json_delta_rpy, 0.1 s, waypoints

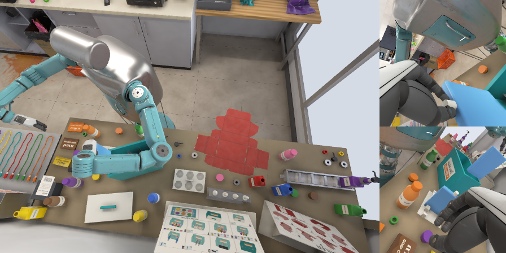R 501 -220 262, -1 1 -100, -38 93 1, 16, tips 15 31 124, 21 62 125, 4 62 125. L 398 237 408, 26 -19 -95, 58 81 0, 4, tips 15 -34 124, 16 -59 126, 7 -45 63. Base. Camera 277 711 1205, -30 -24 -93, -60 80 -1

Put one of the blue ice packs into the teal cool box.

{"right": {"position": {"x": -0.2, "y": -0.1, "z": 0.1}, "grip": 0.18, "thumb": {"thumb_x": 0.1, "thumb_y": 0.3, "thumb_z": -0.7}, "index": {"index_x": 0.0, "index_y": -0.1, "index_z": 0.0}, "middle": {"middle_x": 0.0, "middle_y": 0.1, "middle_z": -0.2}}, "left": {"position": {"x": 2.2, "y": -1.0, "z": -24.4}, "rotation": {"roll": 0.1, "pitch": 0.0, "yaw": -0.5}, "grip": 0.00, "thumb": {"thumb_x": 5.0, "thumb_y": -35.5, "thumb_z": -17.1}, "index": {"index_x": 7.5, "index_y": 34.0, "index_z": -17.9}, "middle": {"middle_x": 0.0, "middle_y": 0.0, "middle_z": -0.1}}, "base": {"forward": -0.2, "left": 0.1, "turn_left": 0.0}}
